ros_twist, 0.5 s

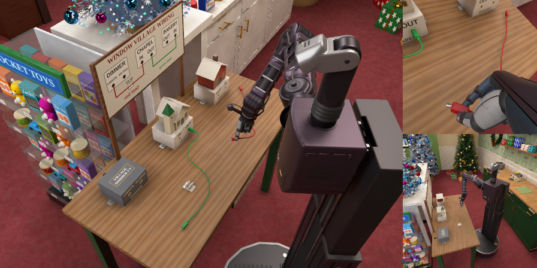R 213 -364 132, 25 46 -85, -11 -86 -50, 3, tips 14 27 105, 15 47 106, 5 38 53, -9 36 47, -18 35 43. Base. Camera 306 606 1189, 4 -68 -73, -100 -5 0

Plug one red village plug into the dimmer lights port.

twist: {linear: {x: 0.001, y: 0.001, z: 0.000}, angular: {x: 0.00, y: 0.00, z: 0.00}}
gripper: {position: 0.000}
thumb: {thumb_x: 0.000, thumb_y: 0.000, thumb_z: 0.000}
index: {index_x: 0.000, index_y: 0.000, index_z: 0.000}
middle: {middle_x: 0.000, middle_y: 0.000, middle_z: 0.000}
ring: {ring_x: 0.000, ring_y: 0.000, ring_z: 0.000}
little: {little_x: 0.000, little_y: 0.000, little_z: 0.000}
cmd_vel: {linear: {x: -0.012, y: 0.095}, angular: {z: 0.531}}
